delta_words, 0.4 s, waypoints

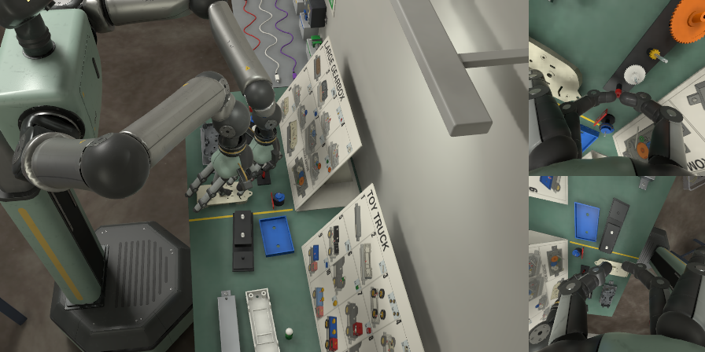R -75 1012 730, -3 100 -1, -89 -3 -46, 14, tips 0 -16 145, 23 102 130, 0 15 146, -23 102 129. L -10 1222 935, -5 100 -4, 78 7 63, 3, tips 0 13 129, 23 -99 132, 0 -8 131, -23 -99 133. Base. Camera 1251, 0 80 60, 100 0 0

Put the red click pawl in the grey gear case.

R right 0 open 1t500501500i500500500m500500500r500500500 L up 6 close 3t500497499i500501501m500502498r500503502 B500500500
